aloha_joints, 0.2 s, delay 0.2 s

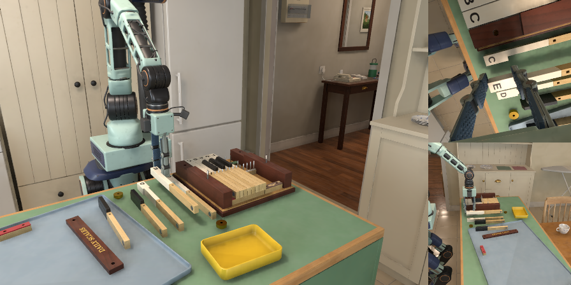R joints 21 4 21 128 -2 49 -88, 368 -2 65, -2 0 -100, 100 -1 -2, 49. Torso joints 303. Base. Camera 1254 -379 472, -79 52 -32, 55 84 0
[0.359, 0.078, 0.364, 2.234, -0.032, 0.851, -1.538, 0.35, 0.303, 0.000, 0.000, 0.000]

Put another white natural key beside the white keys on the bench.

[0.343, 0.152, 0.357, 2.286, -0.078, 0.720, -1.495, 0.29, 0.303, 0.000, 0.000, 0.000]
